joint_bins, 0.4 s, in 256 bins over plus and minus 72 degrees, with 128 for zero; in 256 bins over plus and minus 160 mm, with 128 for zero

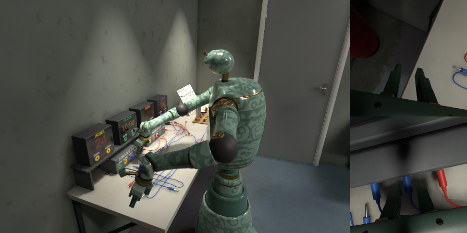R joints 68 0 -80 52 65 -85 93, 603 -21 51, 36 -8 -93, -20 -98 1, 26. L joints 74 93 -92 107 89 -53 35, 412 509 137, 38 -1 -92, 0 -100 1, 25. Torso joints 352. Base. Camera 100 1125 753, 20 -92 -34, -98 -20 -2

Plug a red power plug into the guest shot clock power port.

128 139 131 155 135 108 147 61 128 128 128 128 128 128 128 59 128 128 128 128
